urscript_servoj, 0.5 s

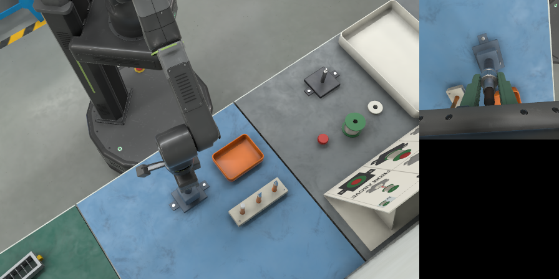R joints 57 49 71 0 60 -89, 317 -524 140, 0 1 -100, -53 85 0, 26. Torso joints 486. Camera 497 -907 1312, -10 39 -91, 99 15 -5
servoj([1.0020, 0.8531, 1.2377, 0.0021, 1.0537, -1.5571])
rq_move(195)
set_torso([0.486])

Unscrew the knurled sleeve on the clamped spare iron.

servoj([1.0003, 0.8529, 1.2382, -0.0040, 1.0535, -2.6740])
rq_move(227)
